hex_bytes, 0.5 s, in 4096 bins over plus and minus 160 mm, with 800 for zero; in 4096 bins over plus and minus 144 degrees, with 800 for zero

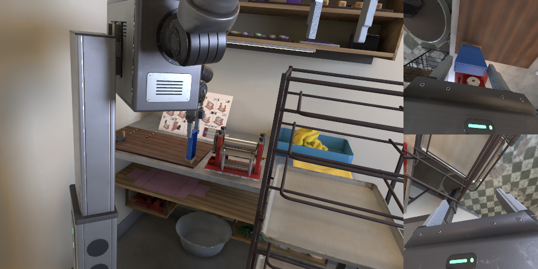R 267 -28 637, 0 100 0, 45 0 -89, 110. L 3 446 1344, 0 100 0, 34 0 94, 80. Base. Camera 1423, 3 32 95, 99 -10 0

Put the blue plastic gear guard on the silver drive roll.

800800800800800800000800804973800800800462800800800
